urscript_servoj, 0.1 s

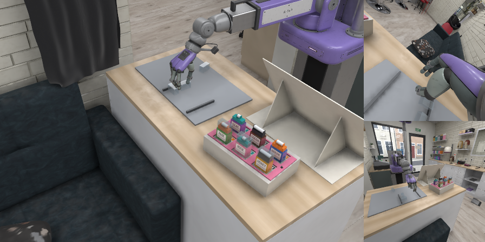R joints 7 89 91 8 -52 -14, 728 -48 993, 0 0 -100, 100 7 0, 35, tips 15 22 122, 24 72 123, 6 73 123, -9 31 78, -18 32 70. Torso joints 709. Base. Camera 1454 959 1869, -44 -61 -65, -82 58 1
servoj([0.1242, 1.5449, 0.091, 0.1466, -0.9132, -0.2414])
rq_move(158)
set_thumb([0.015, 0.022, 0.122])
set_index([0.024, 0.072, 0.123])
set_middle([0.006, 0.073, 0.123])
set_ring([-0.009, 0.031, 0.078])
set_little([-0.018, 0.032, 0.070])
set_torso([0.709])
set_base([0.000, 0.000, 0.0000])

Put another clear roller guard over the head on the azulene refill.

servoj([0.2150, 1.5224, 0.094, 0.2058, -0.9041, -0.3416])
set_index([0.024, 0.073, 0.123])
set_ring([-0.009, 0.031, 0.077])
set_little([-0.018, 0.032, 0.071])
set_base([0.000, 0.000, 0.0004])
